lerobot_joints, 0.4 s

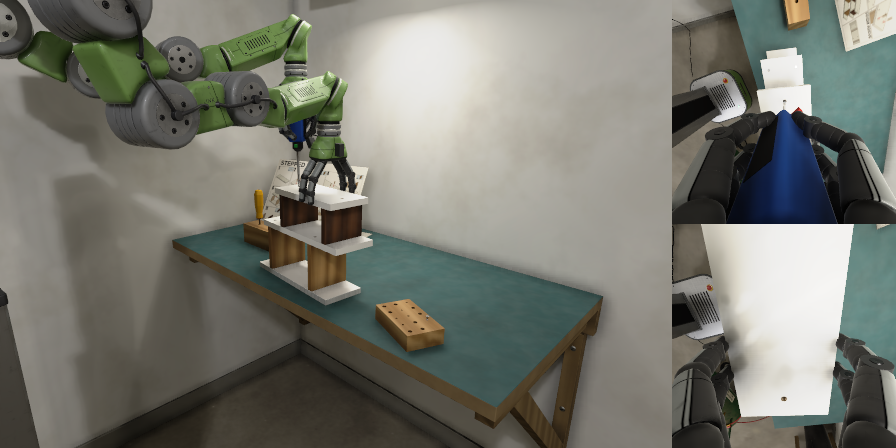R joints -5 25 60 15 44 -123 61, 630 -138 268, 1 3 -100, 97 -22 1, 113, tips 19 -67 148, 18 63 148, -18 63 148, -18 -66 147. L joints -19 62 27 23 123 146 -59, 657 -9 410, -2 -2 -100, 94 -35 -1, 16, tips 20 15 145, 18 -17 146, -18 -19 146, -18 19 145. Torso joints 806. Base. Camera -202 -828 503, 75 60 -28, 62 -78 0
{"right_j1.pos": -5.4, "right_j2.pos": 25.3, "right_j3.pos": 60.1, "right_j4.pos": 14.5, "right_j5.pos": 44.2, "right_j6.pos": -122.9, "right_j7.pos": 61.1, "right_grip.pos": 90, "right_thumb_x.pos": 18.9, "right_thumb_y.pos": -66.7, "right_thumb_z.pos": 147.9, "right_index_x.pos": 18.4, "right_index_y.pos": 62.6, "right_index_z.pos": 147.9, "right_middle_x.pos": -18.4, "right_middle_y.pos": 62.7, "right_middle_z.pos": 147.9, "right_ring_x.pos": -18.4, "right_ring_y.pos": -65.8, "right_ring_z.pos": 147.2, "left_j1.pos": -19.1, "left_j2.pos": 61.9, "left_j3.pos": 26.6, "left_j4.pos": 22.8, "left_j5.pos": 123.0, "left_j6.pos": 145.8, "left_j7.pos": -59.3, "left_grip.pos": 12, "left_thumb_x.pos": 19.6, "left_thumb_y.pos": 15.0, "left_thumb_z.pos": 144.9, "left_index_x.pos": 18.4, "left_index_y.pos": -16.7, "left_index_z.pos": 145.6, "left_middle_x.pos": -18.4, "left_middle_y.pos": -18.6, "left_middle_z.pos": 145.6, "left_ring_x.pos": -18.4, "left_ring_y.pos": 18.6, "left_ring_z.pos": 145.4, "t1.pos": 806.1, "forward.pos": 0.0, "left.pos": 0.0, "turn_left.pos": 0.0}

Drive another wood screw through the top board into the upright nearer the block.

{"right_j1.pos": -5.3, "right_j2.pos": 26.1, "right_j3.pos": 58.0, "right_j4.pos": 14.6, "right_j5.pos": 43.5, "right_j6.pos": -121.5, "right_j7.pos": 60.2, "right_grip.pos": 78, "right_thumb_x.pos": 19.1, "right_thumb_y.pos": -32.5, "right_thumb_z.pos": 150.0, "right_index_x.pos": 18.4, "right_index_y.pos": 1.7, "right_index_z.pos": 139.9, "right_middle_x.pos": -19.4, "right_middle_y.pos": -4.2, "right_middle_z.pos": 136.9, "right_ring_x.pos": -18.9, "right_ring_y.pos": 11.8, "right_ring_z.pos": 133.8, "left_j1.pos": -19.1, "left_j2.pos": 61.4, "left_j3.pos": 24.2, "left_j4.pos": 24.2, "left_j5.pos": 124.3, "left_j6.pos": 143.5, "left_j7.pos": -58.1, "left_grip.pos": 1, "left_thumb_x.pos": 18.2, "left_thumb_y.pos": -19.1, "left_thumb_z.pos": 123.5, "left_index_x.pos": 18.4, "left_index_y.pos": 30.4, "left_index_z.pos": 110.6, "left_middle_x.pos": -14.4, "left_middle_y.pos": 29.1, "left_middle_z.pos": 111.8, "left_ring_x.pos": -18.4, "left_ring_y.pos": -28.4, "left_ring_z.pos": 112.4, "t1.pos": 805.2, "forward.pos": 0.0, "left.pos": 0.0, "turn_left.pos": 0.0}
